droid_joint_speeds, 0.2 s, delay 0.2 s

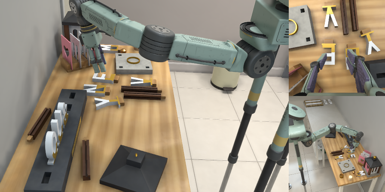R joints -19 102 92 69 -113 -105 -44, 756 -165 891, -28 5 -96, 14 99 1, 59. Torso joints 609. Base. Camera 673 947 1489, -7 -83 -55, -100 4 7

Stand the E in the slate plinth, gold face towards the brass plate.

[0.04, -0.09, 0.02, 0.00, 0.06, 0.03, -0.02, 0.51, 0.001, 0.000, 0.000, 0.00]
